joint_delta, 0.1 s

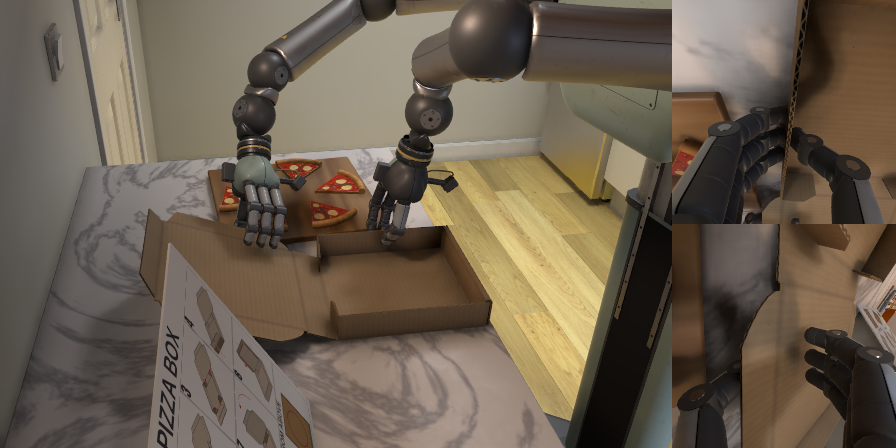R joints 74 53 -96 82 -35 26 23, 622 -195 50, 20 71 -67, -29 70 65, 40, tips 0 -29 145, 23 28 146, 0 28 146, -23 28 146. L joints 94 -19 -112 93 -70 -12 102, 393 -167 35, 25 -4 -97, 19 98 1, 0, tips 0 12 144, 23 -4 146, 0 -4 146, -23 -4 145. Torso joints 782. Base. Camera 821 768 667, -29 -81 -51, -94 33 1

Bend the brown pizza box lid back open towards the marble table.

R493515519530525422528501t500500499i500500500m500501500r500500500 L498500497498503499498501t500499500i500501499m500500500
